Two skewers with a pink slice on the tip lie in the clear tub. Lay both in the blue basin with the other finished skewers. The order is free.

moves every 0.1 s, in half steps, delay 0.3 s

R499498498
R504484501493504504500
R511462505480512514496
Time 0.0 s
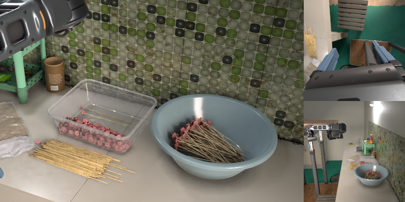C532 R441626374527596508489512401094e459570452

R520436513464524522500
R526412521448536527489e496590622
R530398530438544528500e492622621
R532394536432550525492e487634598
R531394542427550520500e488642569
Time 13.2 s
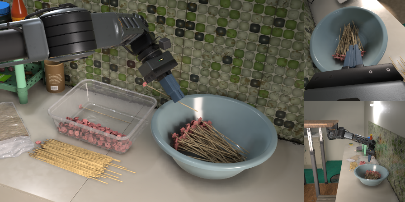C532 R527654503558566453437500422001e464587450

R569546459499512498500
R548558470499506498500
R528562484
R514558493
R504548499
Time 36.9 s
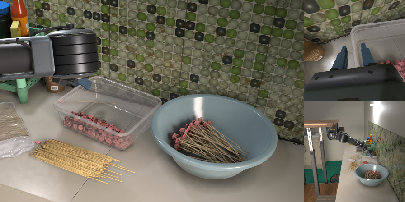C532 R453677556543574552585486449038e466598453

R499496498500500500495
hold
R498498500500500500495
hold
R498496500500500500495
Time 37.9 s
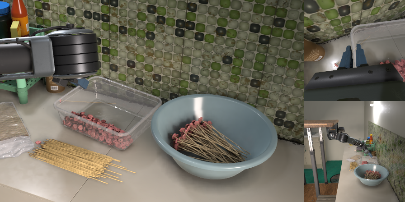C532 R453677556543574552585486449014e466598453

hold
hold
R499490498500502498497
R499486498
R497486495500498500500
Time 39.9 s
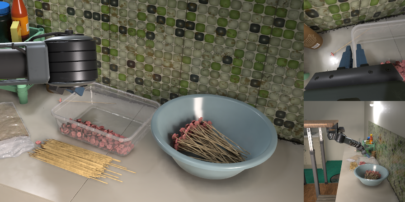C532 R450679548539574555589486456020e466597443

hold
hold
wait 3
R498470500
R496446501500500502500e495454497
R493440503500510508500e492448506
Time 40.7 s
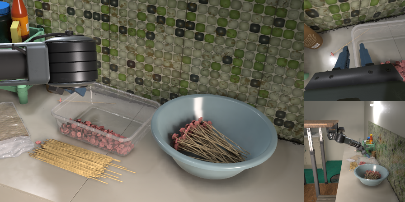C532 R450679548539574555589486456030e466597443

R492450506499520512500
R492462508496528516500
R492472508496532518500
R489480512496534516500
R489488512496534516500e496496544
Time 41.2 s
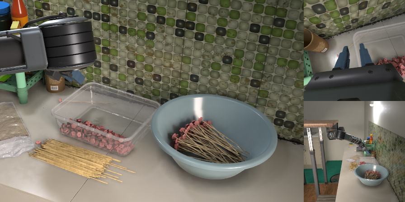C532 R449667549539577551585491448030e465588444

R489494514497534514500
R489498514497534514497
R488504516497534512500
R490508514497534512494
R491514512498536510500
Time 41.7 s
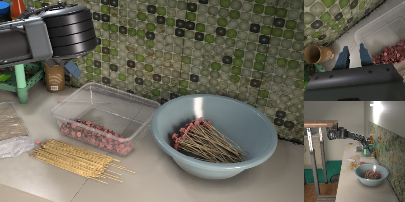C532 R447664552541584537568499426030e464586455

R491516512496536507500
R491520510496536507500
R494522509496536507500
R499526506497536505500
R501530504497536503497
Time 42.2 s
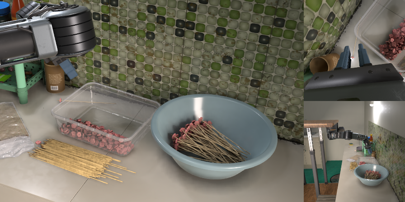C532 R445668556541589520540502408024e462592468

R505542505499528504500
R511552505500518502500
R518560502500508500500
R522562501
R520550501
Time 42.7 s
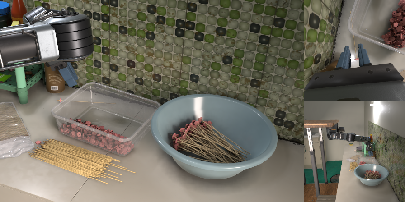C532 R445678558540591504507501400024e460600478

R515534499
R506516499
hold
hold
hold
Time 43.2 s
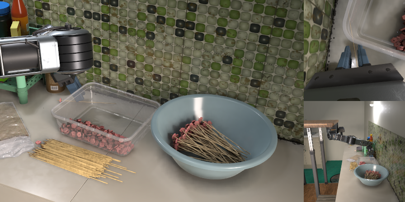C532 R450692559540591502505500400021e460609479

R499498498
R499502498
R499508498498500500500
R500508498
R499508498
R499508498
R498508500
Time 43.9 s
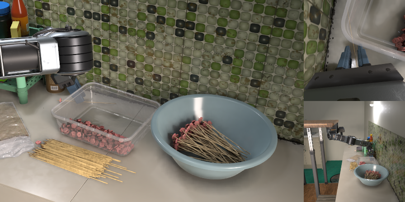C532 R450694559541591502505500400021e459610479

R500508500
R498496500
hold
R500496498
hold
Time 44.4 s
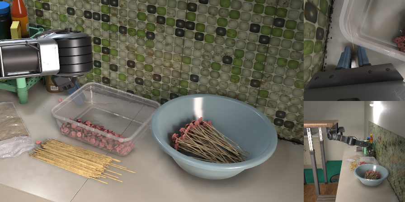C532 R450695559541591502505499400021e459611480

hold
hold
R498496500500500500479
hold
hold
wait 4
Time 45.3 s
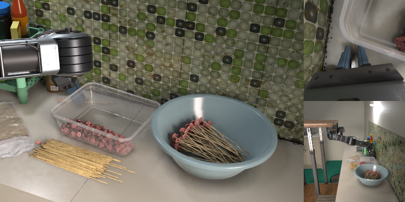C532 R450695559541591502505500400018e459611479

hold
R498488500
R495470503501498502500
R492450506501496506500
R489440510500494508500
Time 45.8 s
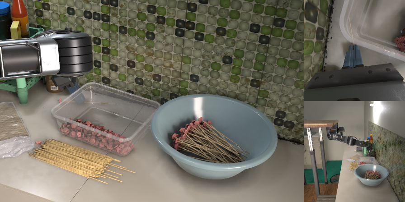C532 R450695559541591502505500400001e459611479

R487434511500494510500
R489432510500496508500
R492430506499498506500
R495430503
R498436501
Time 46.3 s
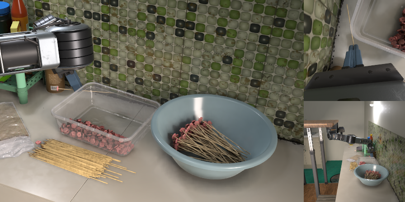C532 R448685561536593503509500400001e460604478

R498444500
R499458498
R499480498
hold
hold
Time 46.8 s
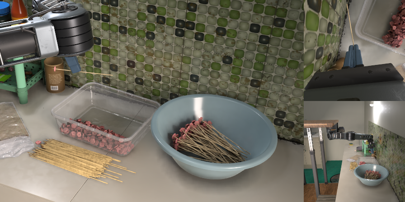C532 R447667562533594503510500401001e459595477

hold
hold
hold
hold
hold
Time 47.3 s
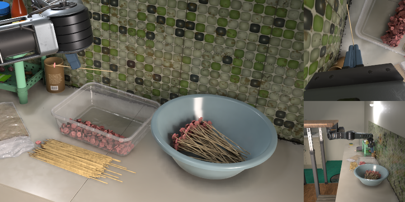C532 R447665562533594503510500401001e459594477

hold
R508472494501502496500
R520452484501506494500
R547452466501516494500
R572466449501524494500
R585476438501528496500
R587486434500528498500
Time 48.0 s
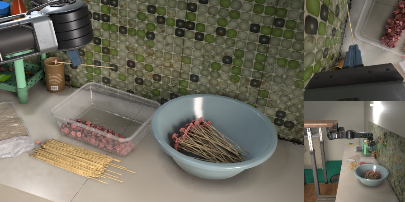C532 R448661561534594503509500400001e460591475

R589490435499528498500
R587492434499528498500
R587494434500528498500
R587496434500526498500
R587498434500526500500
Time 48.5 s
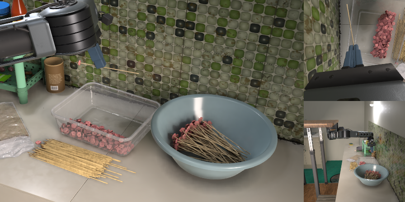C532 R469655547537593495486501401001e463587461

R587498436500526500500
R585500436500526500500
R585500436499524498500
R585502434499524498500
R585504436500526500500
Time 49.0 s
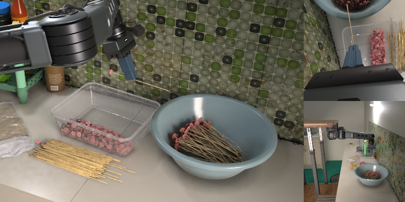C532 R496655529535592485459500409001e465588449

R585506436500526500500
R585508436500524498500
R583512437500524498500
R582518439500522498500
R577530444500520500500
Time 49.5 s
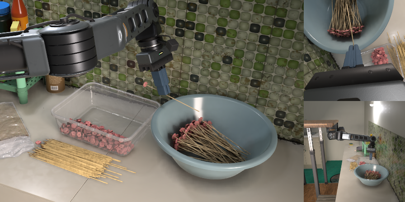C532 R520657512530592476439500421001e465591444

R568542448499516498500
R550554462499508498500
R533558475
R515554489
R505544497
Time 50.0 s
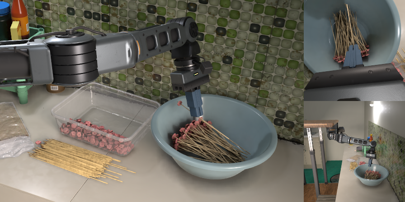C532 R541665497525592471425499434001e466599448

R500530500
R498520500500500498513
R498506500
hold
R498496500
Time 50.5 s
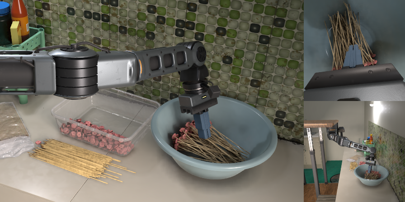C532 R547678493525592470424500435001e466608451

hold
hold
hold
hold
R496470499498500500500
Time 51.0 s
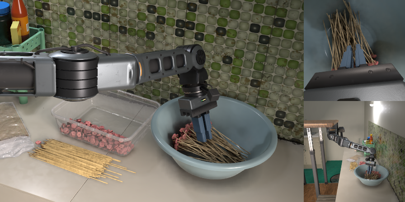C532 R547680493525592471424500435014e466609451

R492442500495500497513
R484416500488500489500
R473406502481502483540
R460404505478502480540
R446412510476500480540
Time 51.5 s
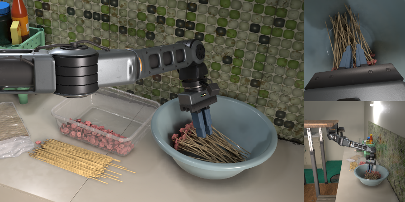C532 R546674493526591469424500435014e466605450

R438426510479500485500
R434440511484502488500
R444458509489502493500e493474494
R457472508
R474486504
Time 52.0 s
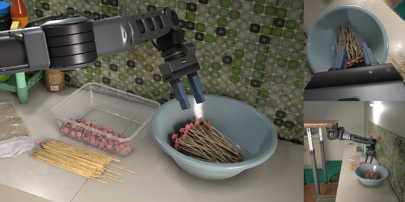C532 R535652495541578453424500435047e465588447

R489492502500500500500
hold
hold
hold
hold
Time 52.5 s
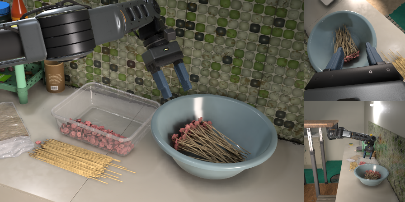C532 R526646497543575449424500435060e464583446

hold
hold
hold
hold
hold
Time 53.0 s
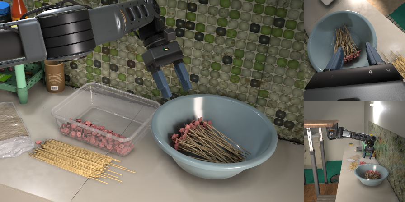C532 R526646497543575449424500435060e464583446

hold
hold
hold
hold
hold
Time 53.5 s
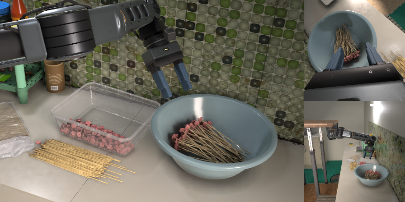C532 R526646497543575449424500435060e464583446

done
